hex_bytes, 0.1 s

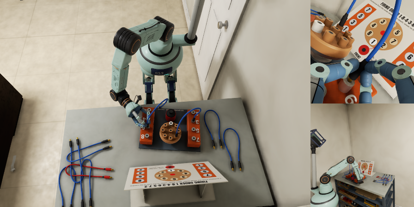R -51 1105 494, 66 2 -75, -75 -8 -66, 7, tips 0 -14 145, 8 8 144, -3 8 142. Base. Camera 1213, 0 87 49, 100 0 0

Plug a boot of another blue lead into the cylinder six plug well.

800800800800800800C0F8008277CE7D97F37B38277E77B3800800800
